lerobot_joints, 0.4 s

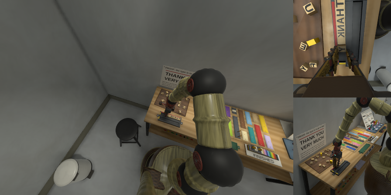R joints -16 17 41 102 0 19 110, 476 126 51, 1 0 -100, -100 7 -1, 25. Torso joints 257. Base. Camera 46 212 956, 53 14 -84, 26 -96 0
{"j1.pos": -15.8, "j2.pos": 16.9, "j3.pos": 41.2, "j4.pos": 102.0, "j5.pos": -0.4, "j6.pos": 19.3, "j7.pos": 110.2, "grip.pos": 19, "t1.pos": 257.5, "forward.pos": 0.0, "left.pos": 0.0, "turn_left.pos": 0.0}

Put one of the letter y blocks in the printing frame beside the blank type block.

{"j1.pos": -15.4, "j2.pos": 18.0, "j3.pos": 41.9, "j4.pos": 101.5, "j5.pos": -0.4, "j6.pos": 17.8, "j7.pos": 109.8, "grip.pos": 12, "t1.pos": 257.5, "forward.pos": 0.2, "left.pos": 0.1, "turn_left.pos": 0.0}
